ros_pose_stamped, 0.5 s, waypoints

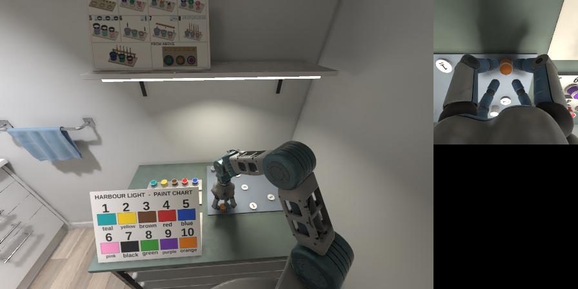R 487 122 867, 1 0 -100, 67 74 0, 47, tips 0 -33 158, 33 0 157, 0 33 158, -33 0 157. Base. Camera 27 161 1566, 81 -1 -59, -2 -100 0
pose: {position: {x: 0.4874, y: 0.1217, z: 0.8668}, orientation: {x: 0.361, y: 0.933, z: 0.001, w: 0.003}}
gripper: {position: 0.0471}
thumb: {thumb_x: 0.0000, thumb_y: -0.0327, thumb_z: 0.1575}
index: {index_x: 0.0332, index_y: 0.0000, index_z: 0.1574}
middle: {middle_x: 0.0000, middle_y: 0.0333, middle_z: 0.1577}
ring: {ring_x: -0.0332, ring_y: 0.0000, ring_z: 0.1575}
base: {forward: 0.0000, left: 0.0000, turn_left: 0.000}

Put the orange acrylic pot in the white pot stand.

pose: {position: {x: 0.4874, y: 0.1217, z: 0.8508}, orientation: {x: 0.361, y: 0.932, z: 0.002, w: -0.002}}
gripper: {position: 0.0400}
thumb: {thumb_x: 0.0000, thumb_y: -0.0307, thumb_z: 0.1575}
index: {index_x: 0.0302, index_y: 0.0000, index_z: 0.1574}
middle: {middle_x: 0.0000, middle_y: 0.0303, middle_z: 0.1577}
ring: {ring_x: -0.0302, ring_y: 0.0000, ring_z: 0.1575}
